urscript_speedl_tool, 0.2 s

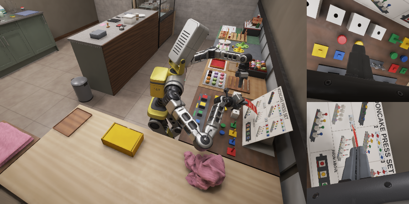R 602 692 718, 93 29 22, 32 -94 -12, 0. L 663 714 929, 8 97 -25, -25 -22 -94, 0. Base. Camera 1780, 0 69 72, 100 0 0

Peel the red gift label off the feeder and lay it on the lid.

speedl(in_tool([0.170, -0.005, 0.097, 0.11, 0.55, -0.17]), a=5) # right
rq_move(255) # right
speedl(in_tool([0.011, -0.013, -0.002, -0.02, 0.04, -0.35]), a=5) # left
rq_move(255) # left
set_base([0.000, 0.000, 0.00])
